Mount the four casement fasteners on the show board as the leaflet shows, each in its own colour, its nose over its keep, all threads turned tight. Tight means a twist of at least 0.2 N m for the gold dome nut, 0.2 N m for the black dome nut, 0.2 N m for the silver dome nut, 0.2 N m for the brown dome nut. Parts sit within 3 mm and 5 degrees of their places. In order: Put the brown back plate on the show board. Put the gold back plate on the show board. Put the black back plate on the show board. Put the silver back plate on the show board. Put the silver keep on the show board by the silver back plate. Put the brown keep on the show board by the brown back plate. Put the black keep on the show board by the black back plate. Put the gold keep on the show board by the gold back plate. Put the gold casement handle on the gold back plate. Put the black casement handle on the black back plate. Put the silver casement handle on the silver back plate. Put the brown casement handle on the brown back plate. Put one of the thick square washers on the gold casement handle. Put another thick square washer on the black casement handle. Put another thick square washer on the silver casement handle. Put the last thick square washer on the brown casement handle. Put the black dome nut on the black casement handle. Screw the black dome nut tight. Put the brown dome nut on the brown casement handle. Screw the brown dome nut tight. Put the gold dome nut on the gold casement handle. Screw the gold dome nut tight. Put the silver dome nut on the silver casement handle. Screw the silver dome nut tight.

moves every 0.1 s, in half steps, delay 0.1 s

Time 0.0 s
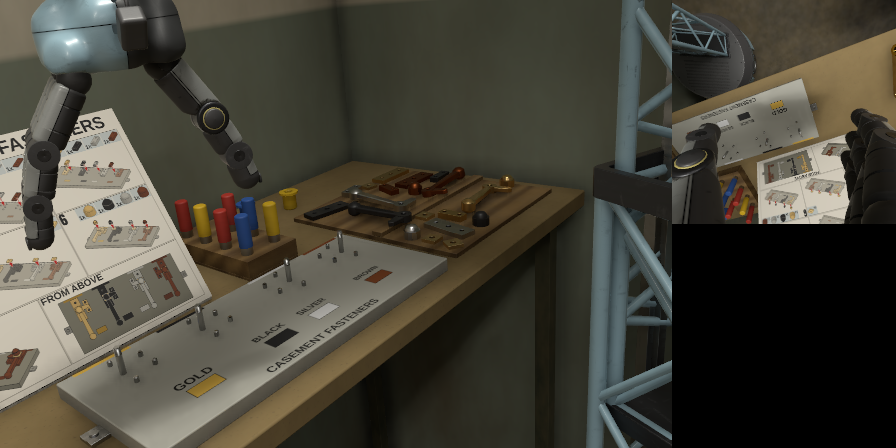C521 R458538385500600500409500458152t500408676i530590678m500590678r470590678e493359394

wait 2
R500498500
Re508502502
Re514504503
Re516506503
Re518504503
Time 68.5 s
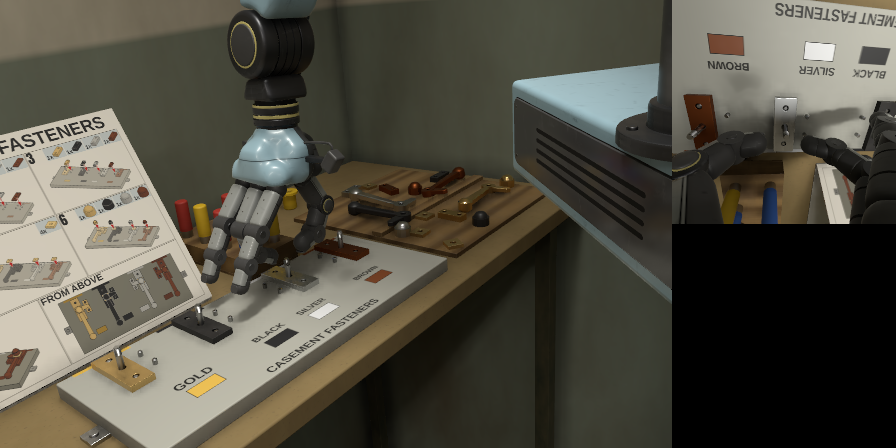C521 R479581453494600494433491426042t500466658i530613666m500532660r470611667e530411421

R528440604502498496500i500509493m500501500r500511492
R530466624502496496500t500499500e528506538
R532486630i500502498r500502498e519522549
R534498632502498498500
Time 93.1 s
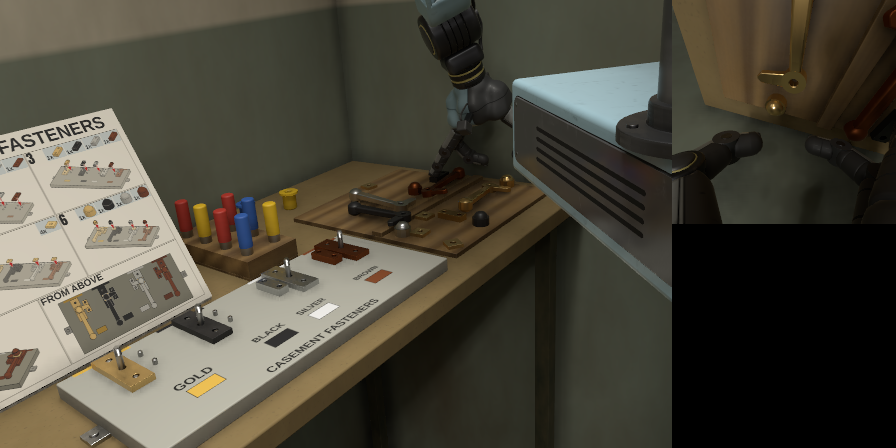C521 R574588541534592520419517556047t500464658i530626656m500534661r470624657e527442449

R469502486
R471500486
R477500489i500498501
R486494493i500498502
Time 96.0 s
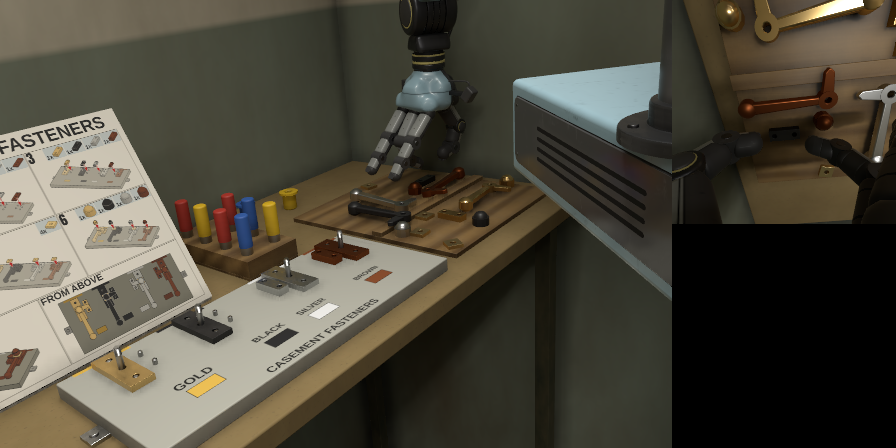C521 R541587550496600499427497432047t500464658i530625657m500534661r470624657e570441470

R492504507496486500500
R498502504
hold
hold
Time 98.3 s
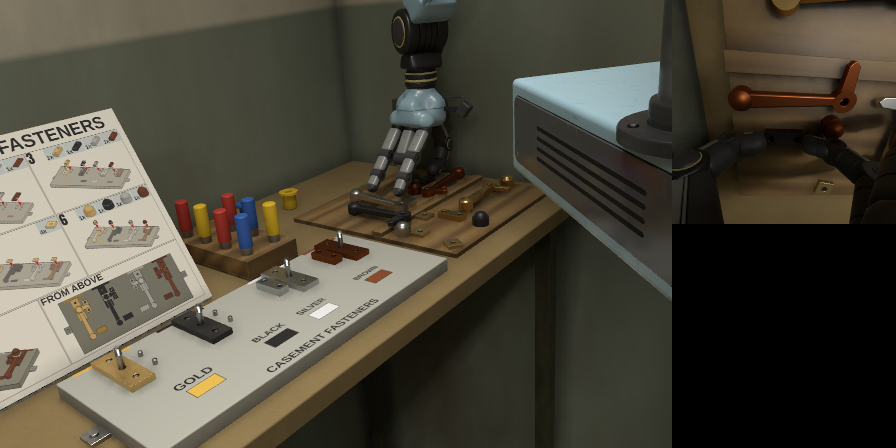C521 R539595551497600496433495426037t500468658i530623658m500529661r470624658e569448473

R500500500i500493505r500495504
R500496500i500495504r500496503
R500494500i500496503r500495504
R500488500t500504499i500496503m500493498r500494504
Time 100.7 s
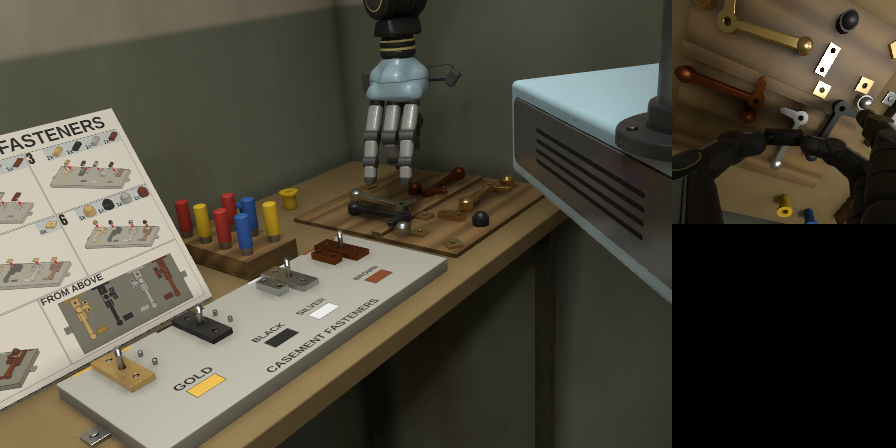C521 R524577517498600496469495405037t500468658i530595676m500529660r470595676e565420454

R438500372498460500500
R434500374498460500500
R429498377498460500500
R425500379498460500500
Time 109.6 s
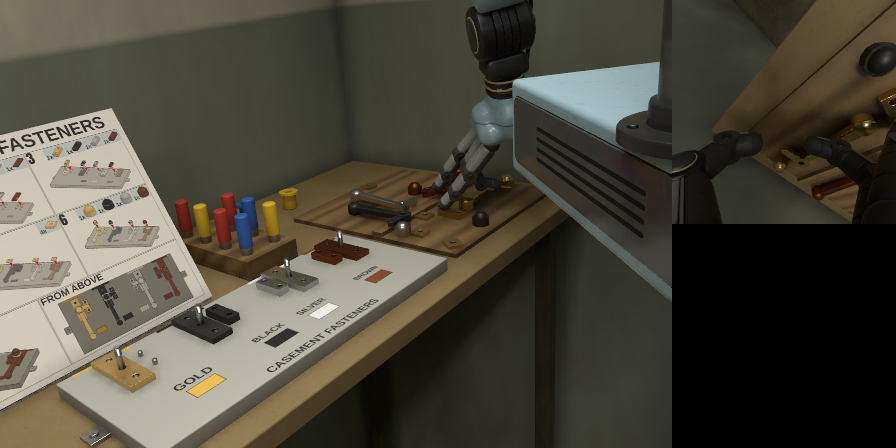C521 R573590513514596524401514503046t500464658i530626656m500533660r470624657e552419448

R501472512i500501499
R501462520i500501499
R501468520i500501499
R499482514
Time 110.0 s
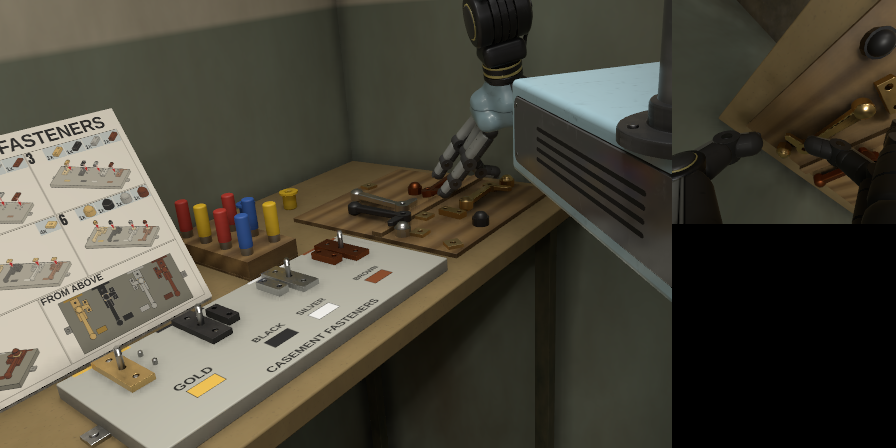C521 R573584517515596524401515504046t500464658i530624657m500533660r470624657e551416445

R500494506
hold
hold
hold
R507498482500512500500
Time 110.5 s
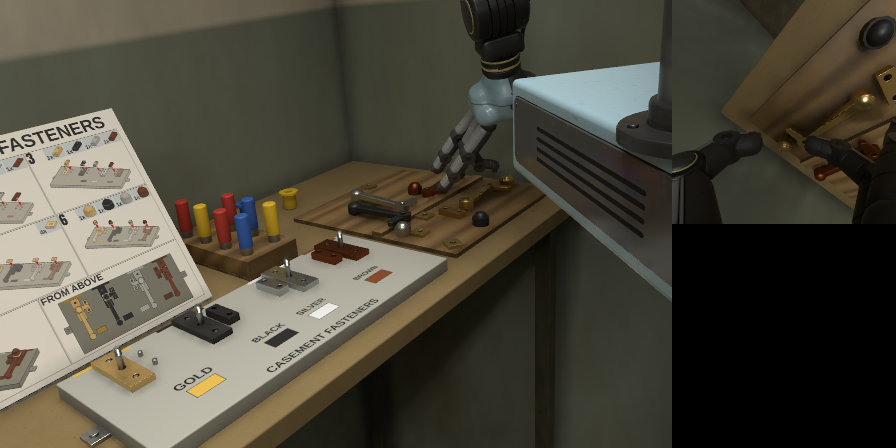C521 R573583518515596524401515504046t500464658i530624658m500533660r470624657e551416445

R514498461500524500500
R520496435500538500500
R525496419500546500500
R530496410500552500500e445496457
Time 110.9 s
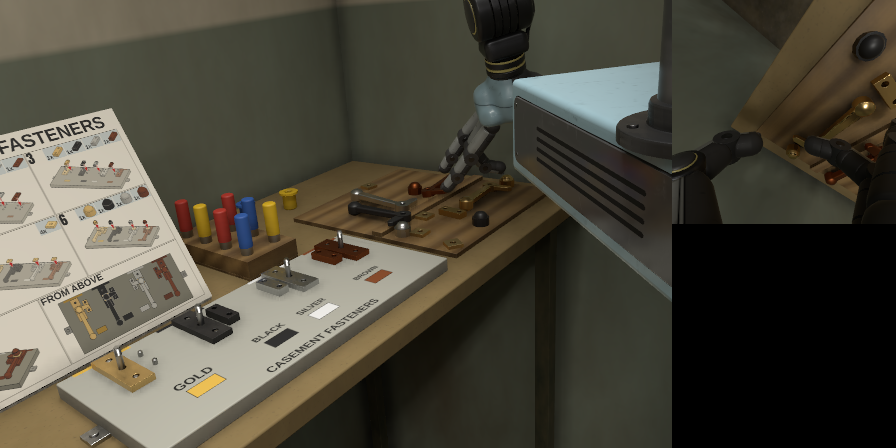C521 R576582508519596521404514523046t500464658i530624658m500533660r470624657e545415439

R532496408500554500500e445500457
R527496416498550498500e454500463
R524496429498542498500e466500472
R519498449498532498500e473502480
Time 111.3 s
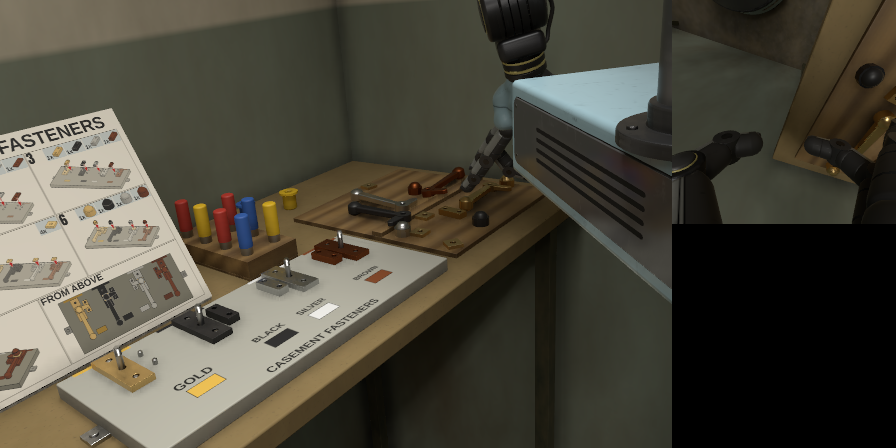C521 R582581490525596513418514556046t500464658i530624658m500533660r470624657e537414432

R514500463498522500500e481504487
R507500480498512500500e487504491
R505500490e492502496
Re496500500
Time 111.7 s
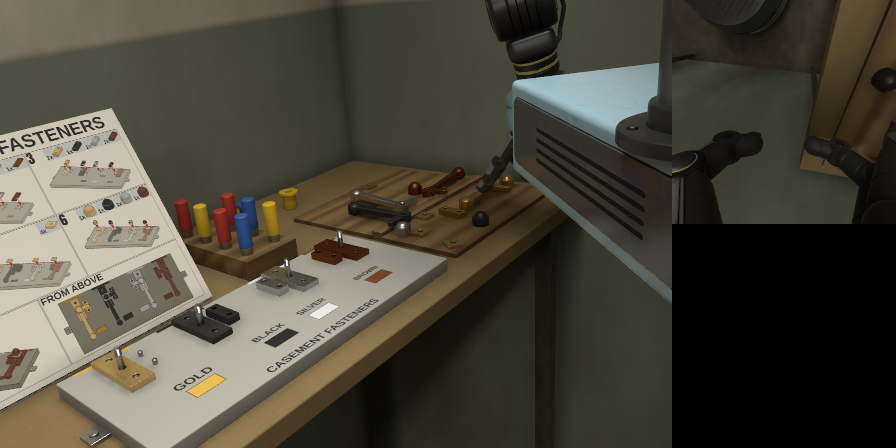C521 R585581484527596509427514566046t500464658i530624658m500533660r470624657e535414430

R500500498
hold
hold
R495512492500502500500
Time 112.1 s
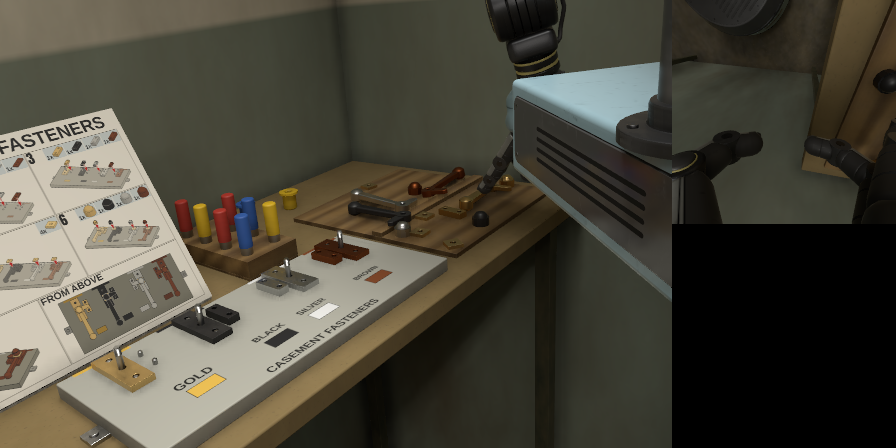C521 R585581483527596509427515566046t500464658i530624658m500533660r470624657e534414430

R491526483
R489534481
R491530487
R493518488
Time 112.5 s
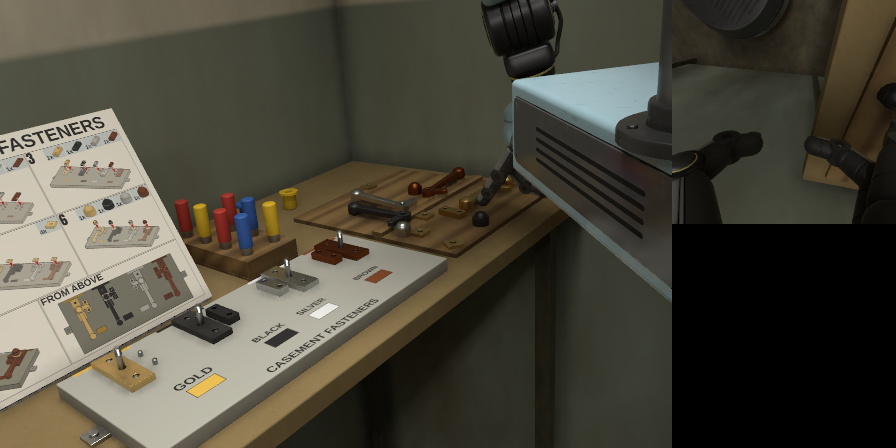C521 R583587480528596509427515567046t500464658i530624658m500533660r470624657e533417432

R493506486
R493498484
R495498484
R499498490
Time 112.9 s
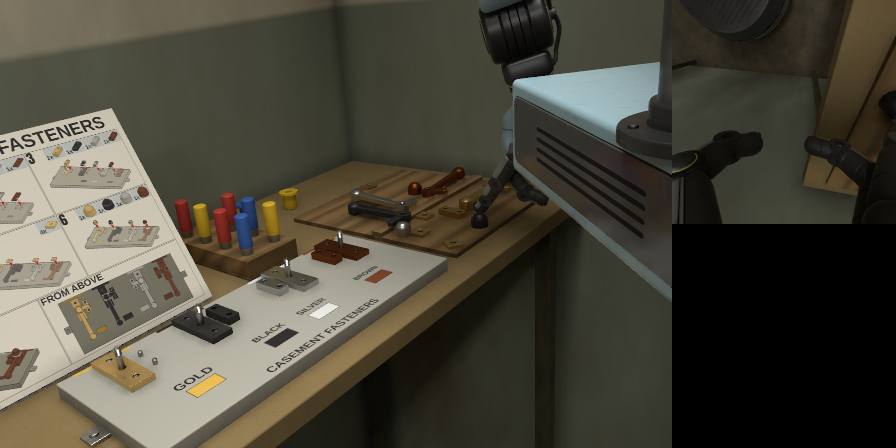C521 R582588477527596509427515567046t500464658i530624658m500533660r470624657e533417432

R500492498
R507478508
R513466515
R513470515
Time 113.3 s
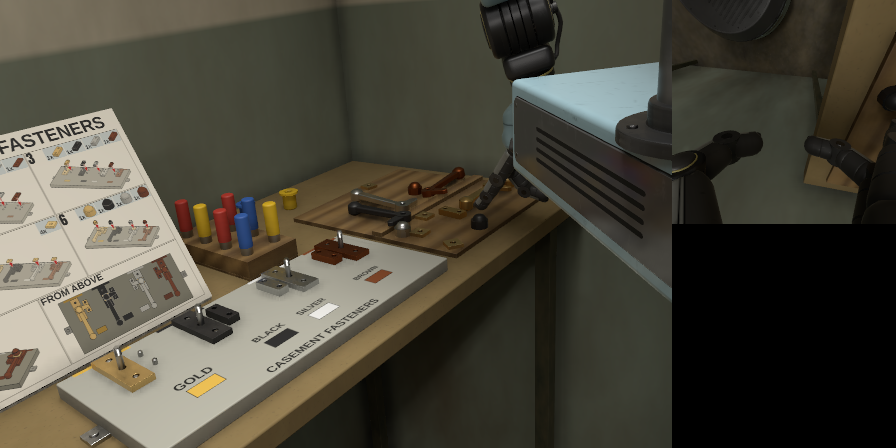C521 R583584478527596509427515567046t500464658i530624658m500533660r470624657e534414429

R509482511
R506494506
hold
hold
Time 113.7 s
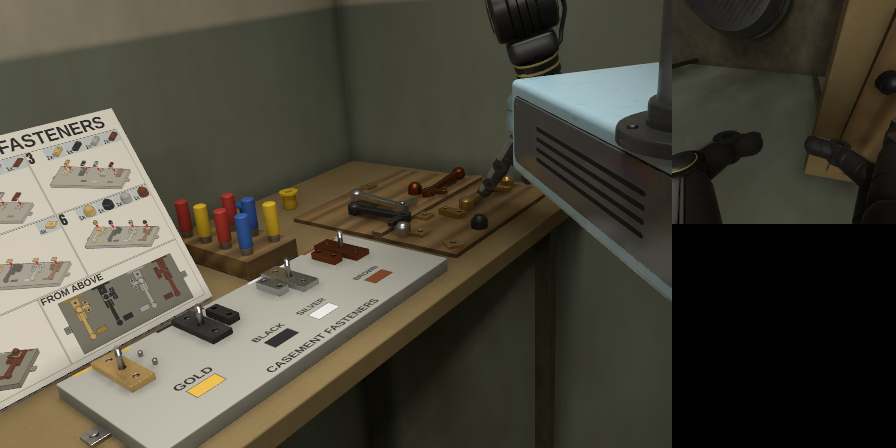C521 R584581480527596509427515567046t500464658i530624658m500533660r470624657e534413429

hold
R483502511498502504500
R465504522495502510500
R444508537493504516500
R431510544491508519500
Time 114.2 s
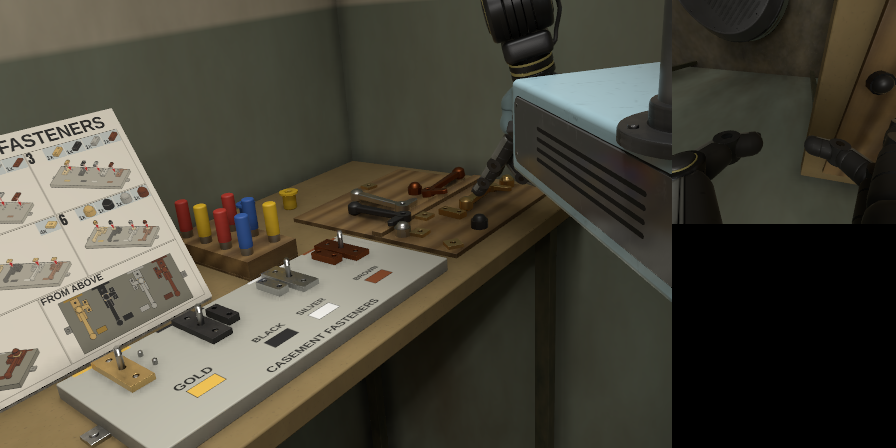C521 R579582483523597506427513567046t500464658i530624658m500533660r470624657e536413431

R417512553489510523500
R408514558486510527500e529518546
R408514558488510529500e531522548
R417512553490510527500
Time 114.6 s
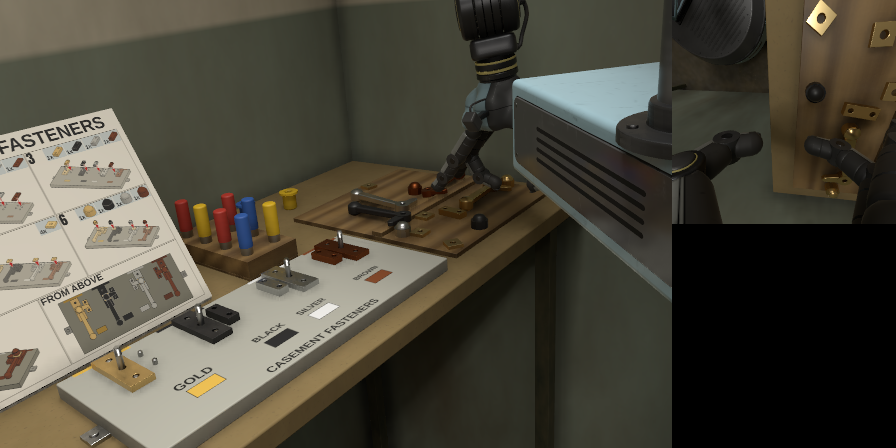C521 R562585493508600497430508571046t500464658i530624658m500533660r470624657e540417439

R429510544493510524500
R442508536493508520500
R456506529495506516500
R471504520497504512500
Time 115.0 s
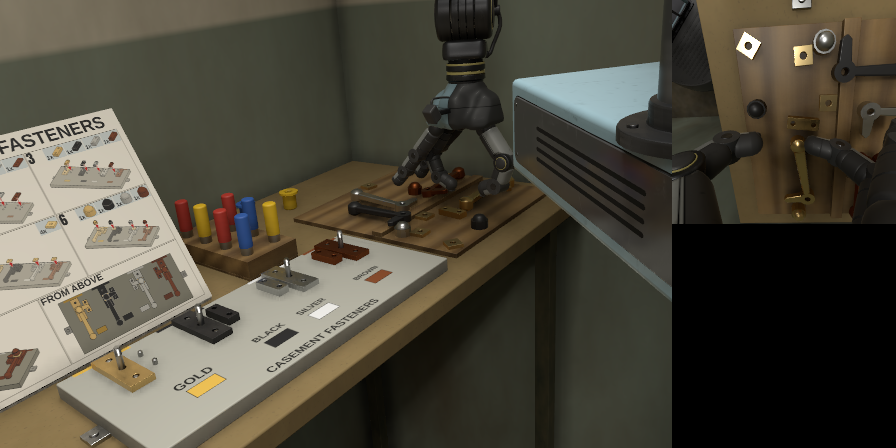C521 R548587502494599491434502575046t500464658i530624658m500533660r470624657e544422445

R483502511
R492500505500502504500
hold
R500500500500500502500
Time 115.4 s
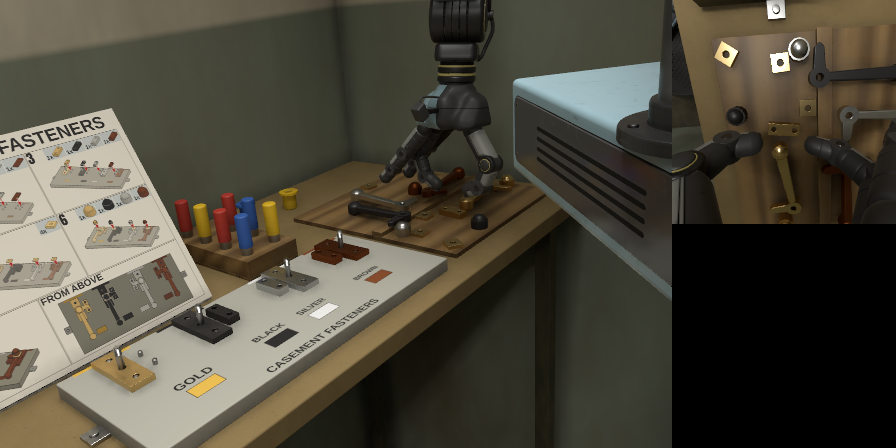C521 R544587504489599491435500576046t500464658i530624658m500533660r470624657e545422447

hold
hold
R500514500
R502530500
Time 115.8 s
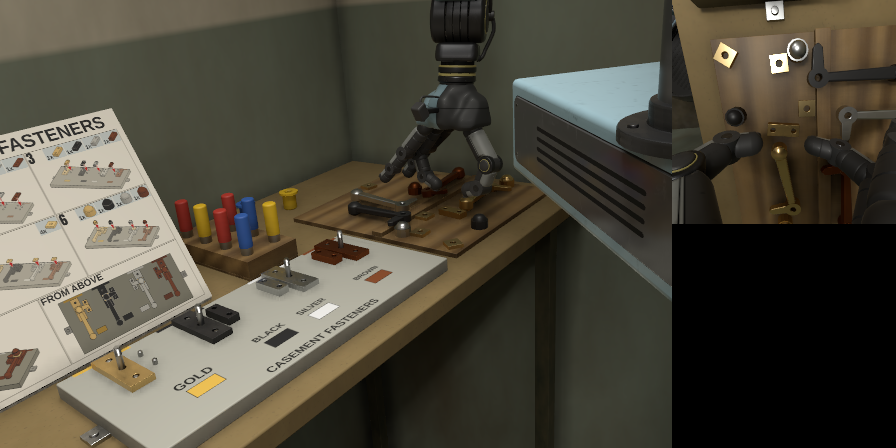C521 R544587504489599491435500576046t500464658i530624658m500533660r470624657e546423448

R502538500
R502532500
R500522498
R500514500
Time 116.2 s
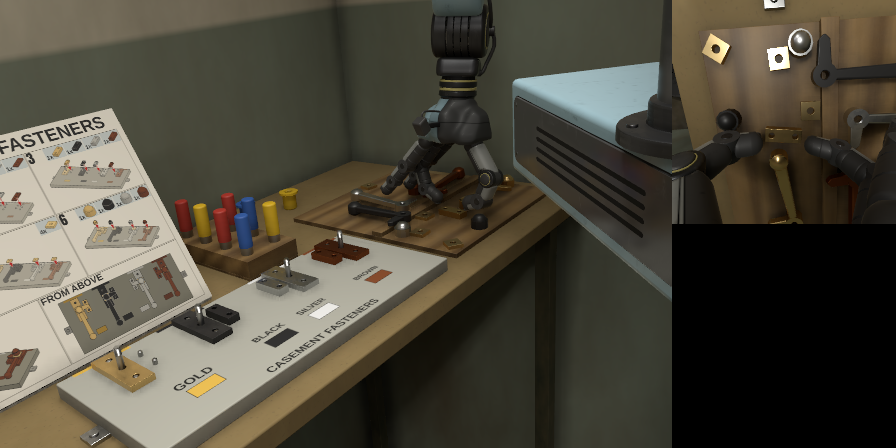C521 R544594504489599490435500576046t500464658i530624658m500533660r470624657e546427451

R500508500
R500504500500498500500
Ri500502498e492504498
Ri500501499m500498500
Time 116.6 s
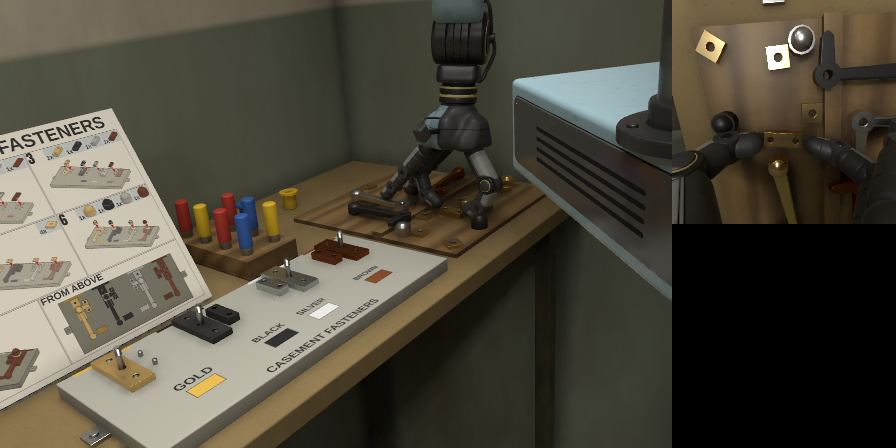C521 R544596504489599491435500576046t500464658i530624658m500533660r470624657e546428452

Rt500504500m500495500
hold
Rm500495500
R500500500t500501500m500499500
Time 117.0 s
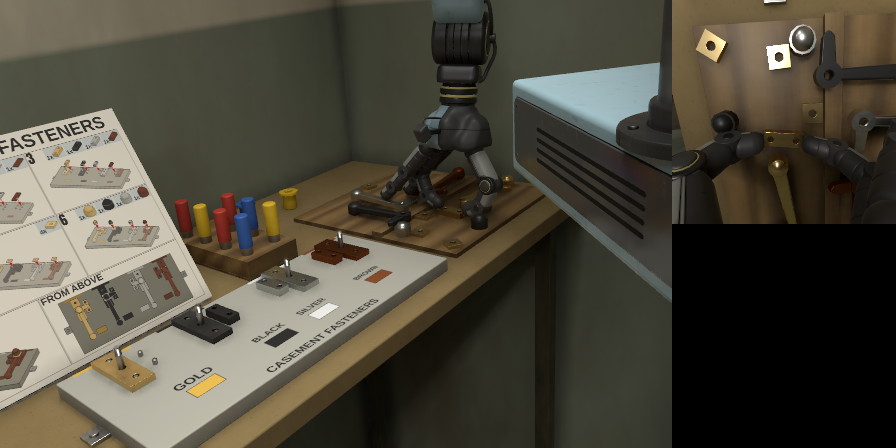C521 R544596504489599491435500576039t500467658i530624658m500529660r470624657e546428452

Rt500503498i500499500m500496498r500498502
Rt500504499i500497502m500495498r500494505
R500500500t500504499i500496503r500493506
R500498498i500497503m500495499r500493506
R502496498t500504498i500497503m500494498r500493506
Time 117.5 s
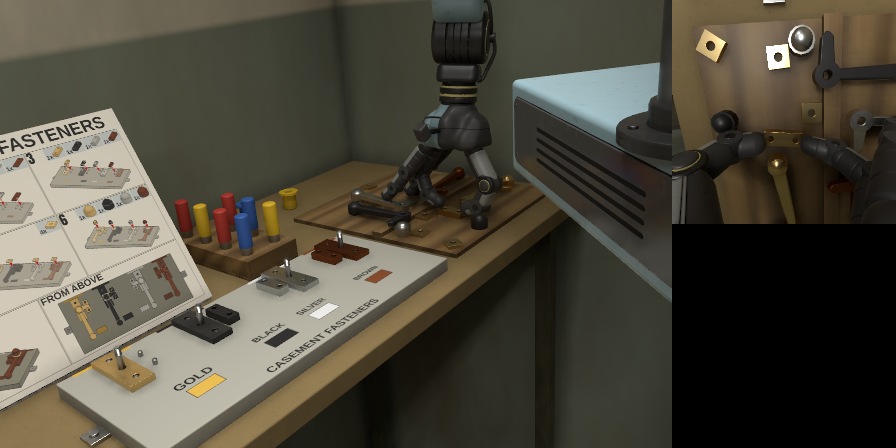C521 R544595504488599491435499576037t500468658i530620661m500529660r470619662e546427451

R502494498t500505498i500497503m500493497r500494504
R500488500i500496503m500492497r500497502
R500482500t500506498i500495504m500491497r500498501
R500476500i500497502m500490496r500495503
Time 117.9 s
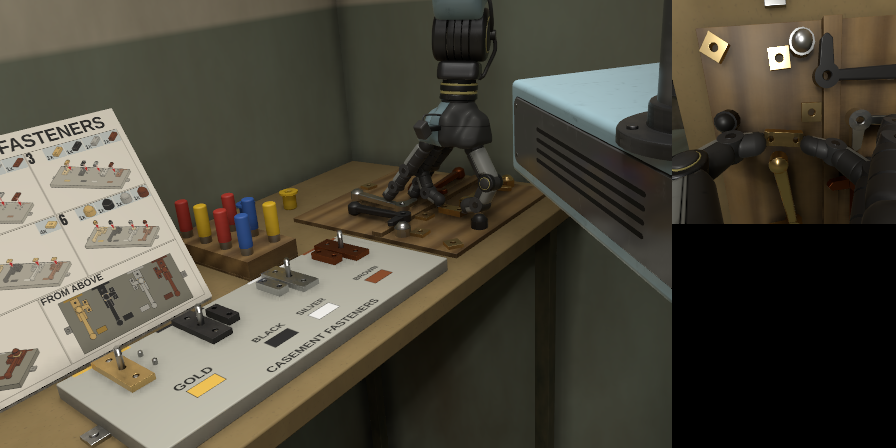C521 R544593504489599491435500576037t500468658i530615666m500529660r470612667e546426450

R500476500t500507497i500498501m500489496r500493504
R500480500t500508497i500498501r500493505
R500488500i500494504m500488495r500492504
Rt500509497i500492505m500487495r500493504
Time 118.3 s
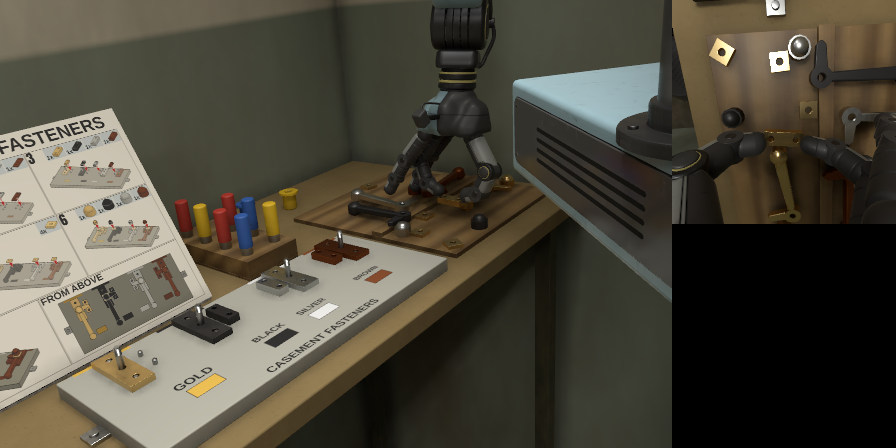C521 R544589504489599490435500576037t500468658i530611668m500529660r470606671e546423448

hold
Ri500495503r500495502
Ri500496502
R500496498500498500500
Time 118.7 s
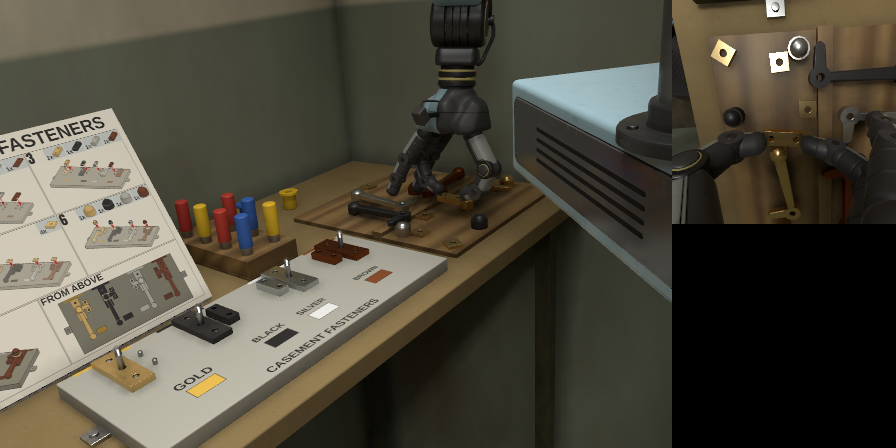C521 R544589504489599490435500576037t500468659i530603673m500529660r470597675e546423448

R496478496500488500500t500508496i500497501r500498501
R489460489500474500500i500497501
R466448470502454500500i500496502
R443450448502440500500i500496502e483458449
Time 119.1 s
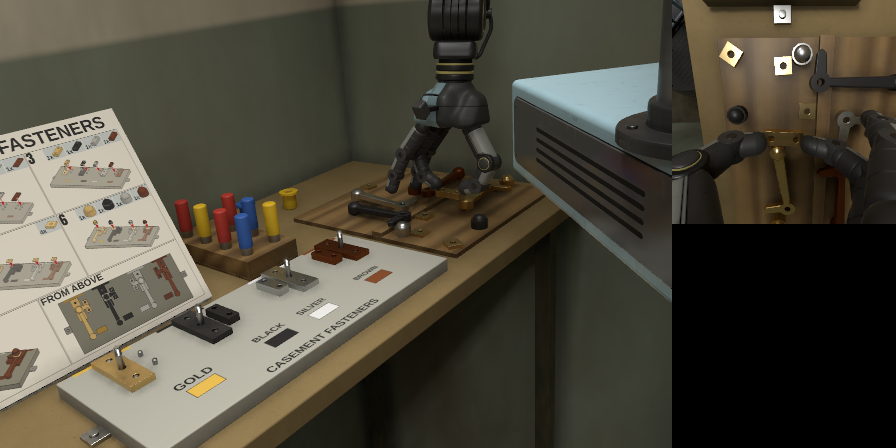C521 R543584502490599489426500567037t500468659i530599675m500529660r470595676e546418444

R420462429502428502500e473462442
R407478416500422502500
R401492410500418502500
R399496410500416502500
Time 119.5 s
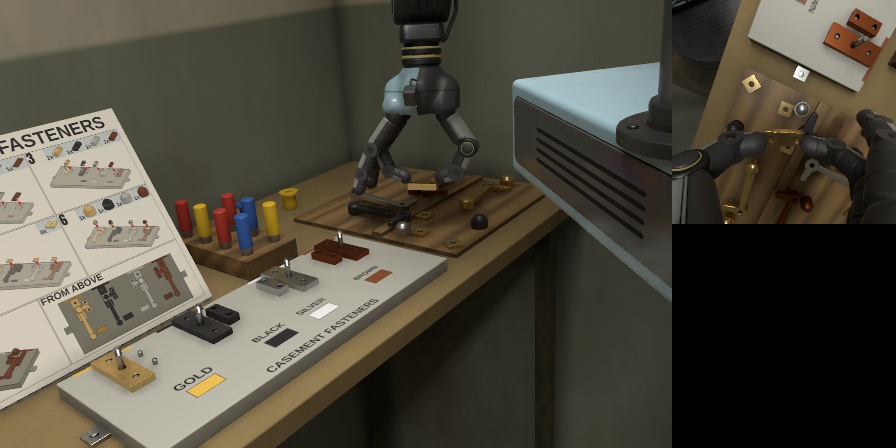C521 R526577488495599487402498521037t500468659i530596676m500529660r470595676e541412433

R399498408500416502500
R399498410500418502500e457494453
R399500408500418502500e455496451
R399500408500418502500e457500453
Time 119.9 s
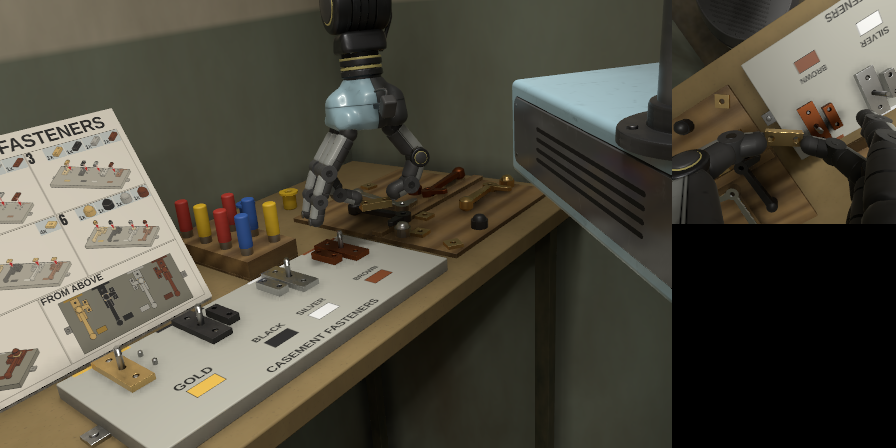C521 R506577469502599486407497463037t500468659i530596676m500529660r470595676e532410423

R399500408498418504500e461502458
R399498408498418504500
R399500408498418504500
R399500408498418502500
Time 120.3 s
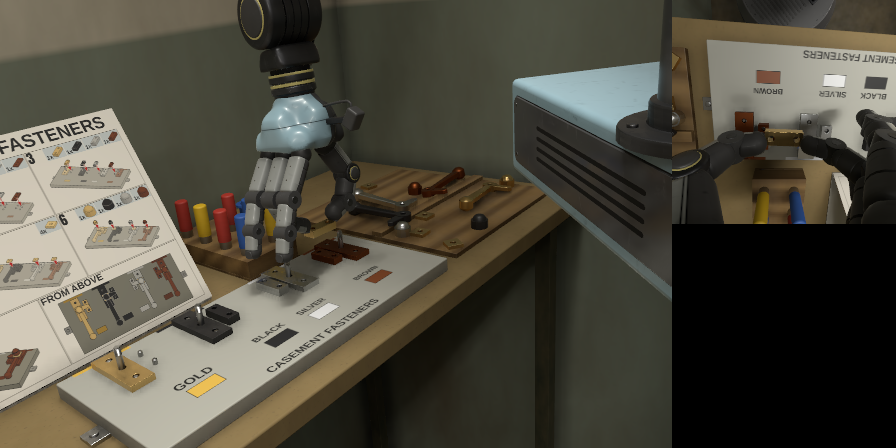C521 R486577450508599488444495417037t500468659i530596676m500529660r470595676e524411414

R401500408498418502500
R401498408498418502500e457518457
R401500408498418502500e455520457
R401500408498420502500e456524461
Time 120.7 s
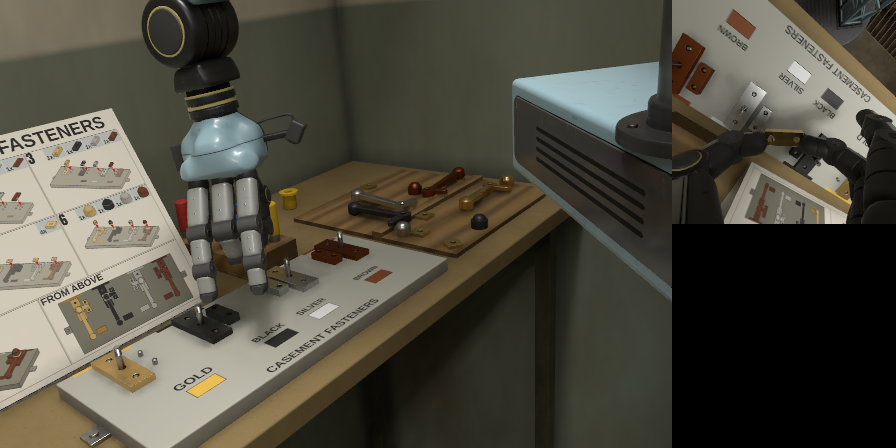C521 R466577431513599493500493400037t500468659i530596676m500529660r470595676e515415406

R405506412498422502500e456530467
R413514419498426500500e454536471
R428526431498436500500e455540477
R445534447498448500500e459542483
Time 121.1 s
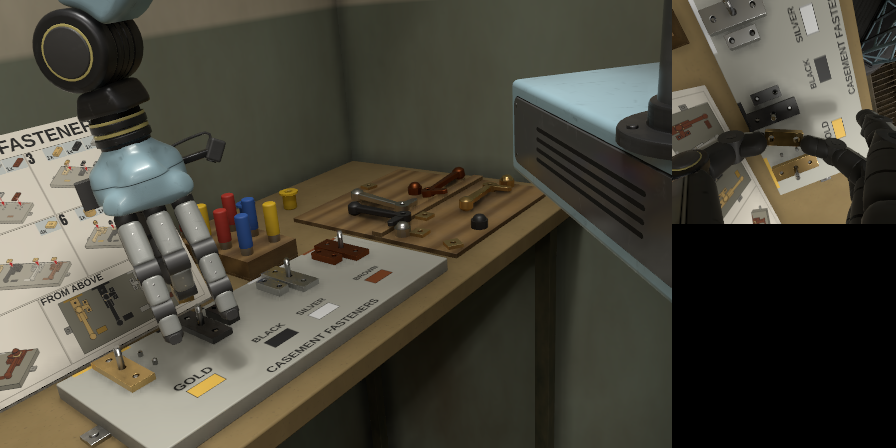C521 R447579414515599499552491415037t500468659i530596676m500529660r470595676e506422399

R468538468498460502500
R483532483498472502500
R496522494500484502500
R498510500
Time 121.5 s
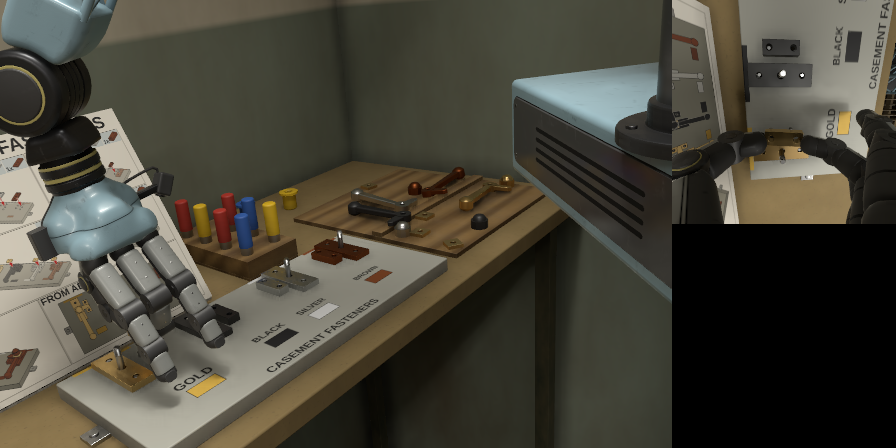C521 R441586408515599502572490432037t500468659i530596676m500529660r470595676e501428399

hold
hold
hold
hold
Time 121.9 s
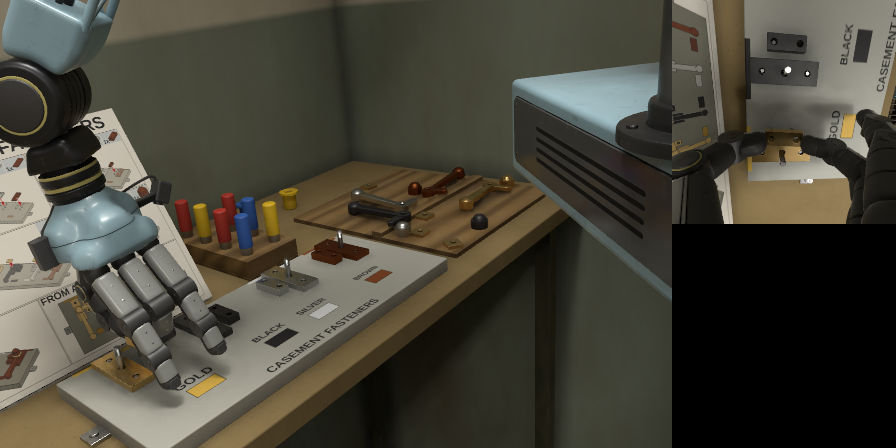C521 R440587408515599502573491433037t500468659i530596676m500529660r470595676e501428399

hold
R502498500
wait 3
R502500500498498500500
R502500502494498504500
R502502502492500505500
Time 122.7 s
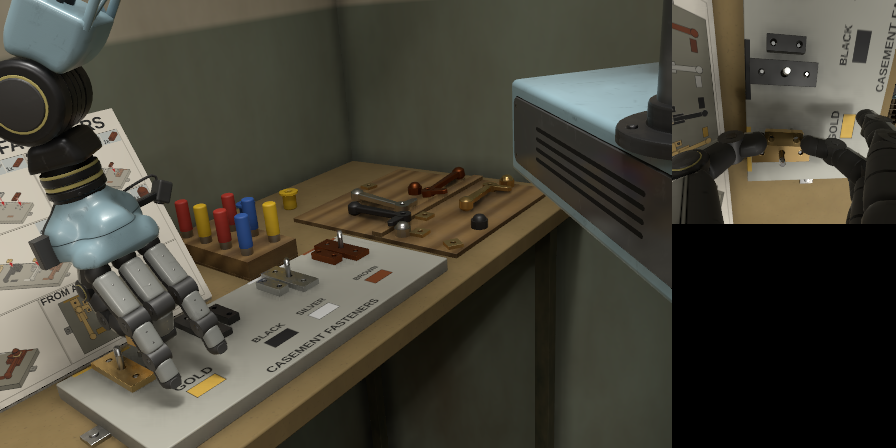C521 R441587408514599502574490433037t500468659i530596676m500529660r470595676e502427400

R502506502
R500510498
R498512498
R500512500
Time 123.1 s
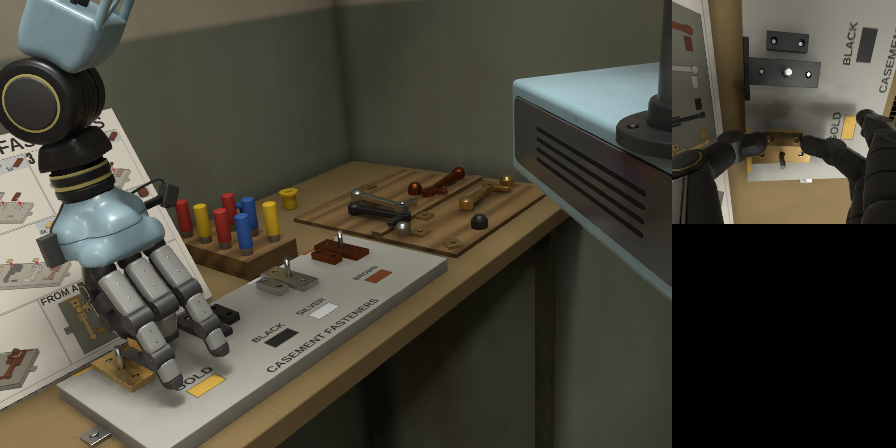C521 R440589408512599498574490433037t500468659i530596676m500529660r470595676e502429403

R502512500
R502510500
R500508500
hold
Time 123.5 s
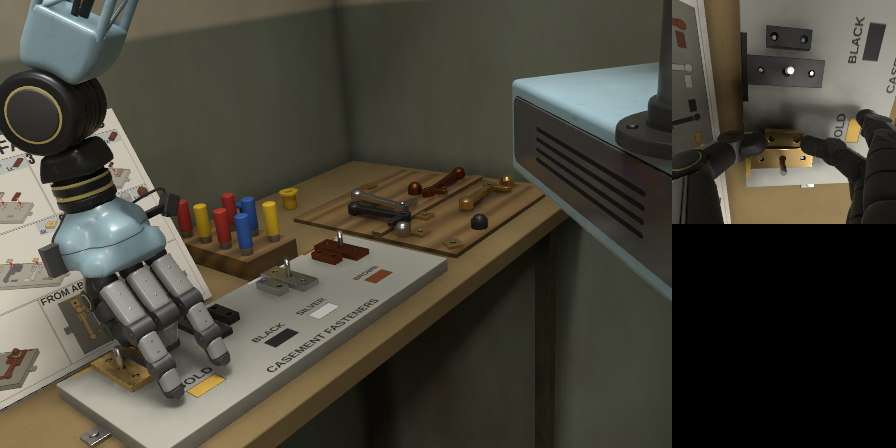C521 R441591408512599498574490433037t500468659i530596676m500529660r470595676e501430403

hold
hold
Rt500504498m500493497
Rt500501500m500499500
Rt500499500m500501500
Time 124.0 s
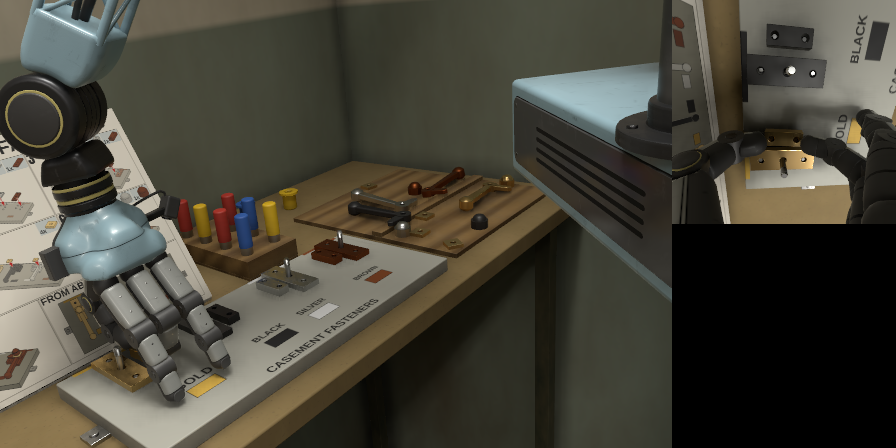C521 R440592408512599498574490433037t500468659i530596676m500529661r470595676e501430403

hold
Rt500498500i500502499m500502500r500502499
Rt500498500i500515492m500503500r500515492
Ri500520488r500520489
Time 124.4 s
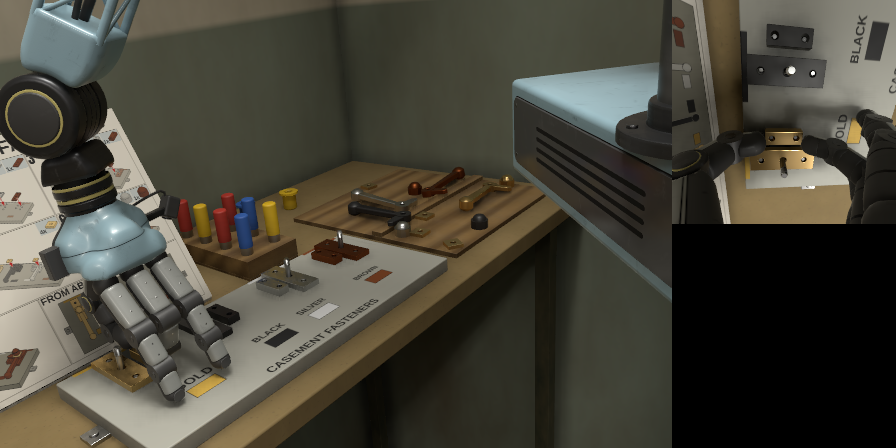C521 R440591408512599498574490433040t500467658i530600674m500531661r470599674e501430403

Ri500520487r500519488
Ri500514490r500515489
Ri500509492r500510492
R502492500500504500500i500505495r500507494
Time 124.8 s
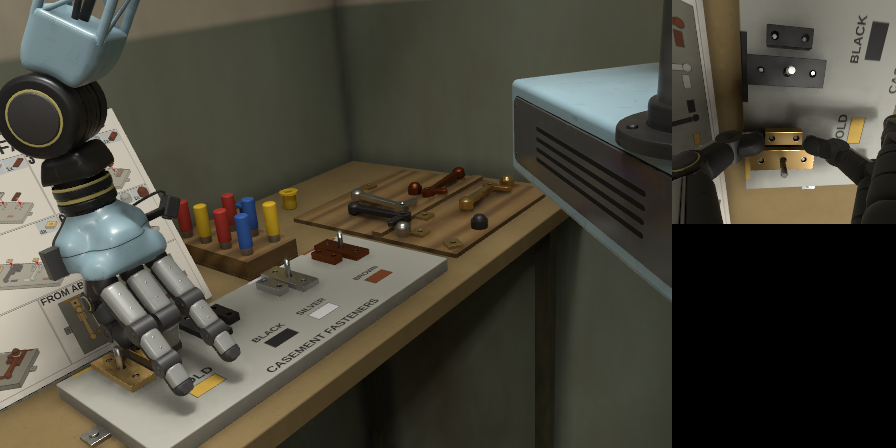C521 R440591408512599498574490433042t500466658i530621660m500532661r470621660e501430403

R504478500500512502500t500500499i500504497
R512462507500526502500
R525450516500540504500r500501499
R544452529500556506500e544444497
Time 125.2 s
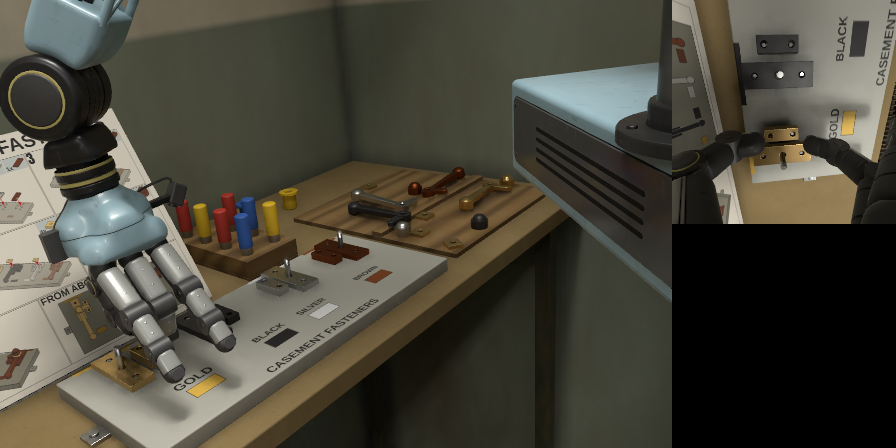C521 R443585409510599497562491422042t500466658i530624657m500532661r470624657e505424403

R568460542502570506500
R583472551502580506500t500504500m500496499
R589484556502582506500t500502500i500499501m500497499r500499501
R591494556504582506500t500504499i500495505m500493498r500495504
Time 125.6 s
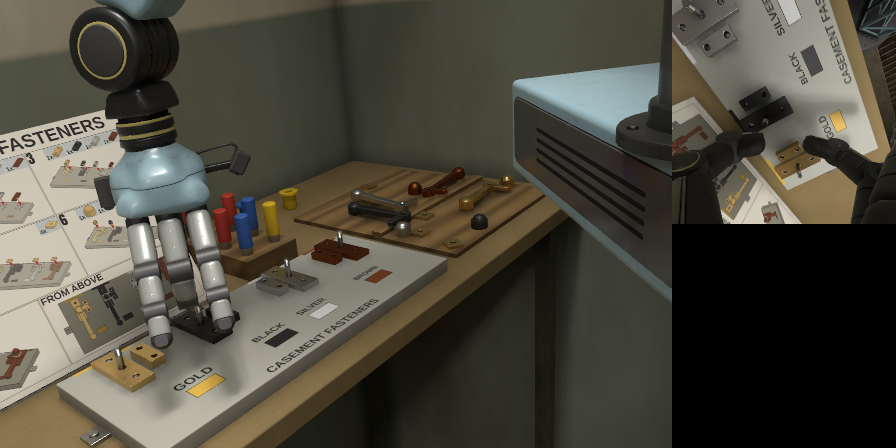C521 R458579419502600494513494401038t500468658i530625657m500530660r470624657e516413403

R589498556504582504500t500502500i500500501m500498500r500501500e534466496
R589498554506582504500i500499500m500497499r500501500
R589498556506582504500t500500501i500502498m500501501r500503498
R589500556508582502500t500501500m500498500r500499500
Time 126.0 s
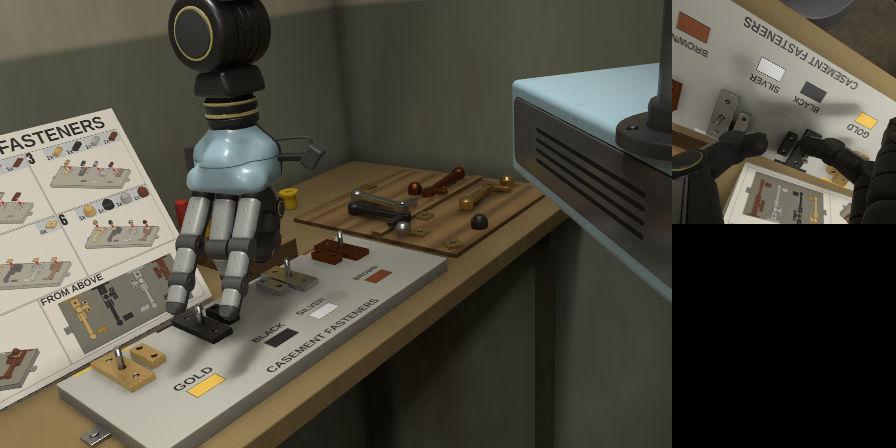C521 R476579430496600498456497410033t500470658i530621661m500527659r470625657e523407403

R587500557508582500500i500505496m500501501r500500499
R583500559508582498500r500501499
R582500561508582498500i500502498
R580500565508582498500e487502483
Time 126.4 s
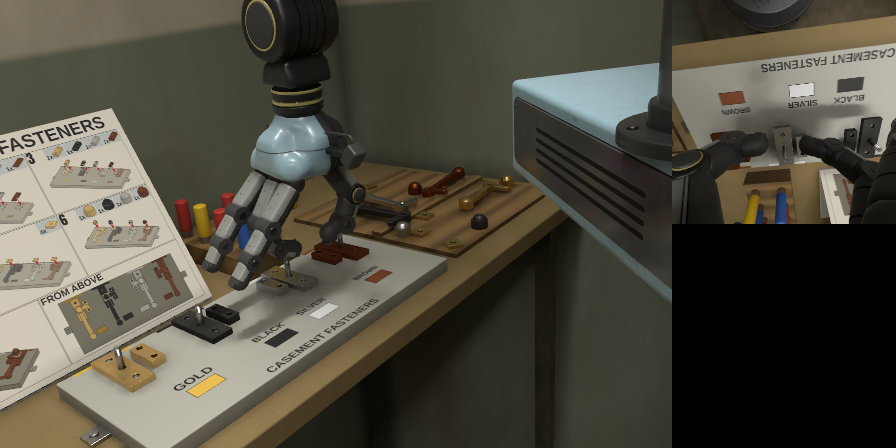C521 R493579443497600506413500451033t500470658i530625657m500527660r470625656e525404402

R578500567508582496500
R574500569506582494500
R574502571506582494500
R572500575506582494500
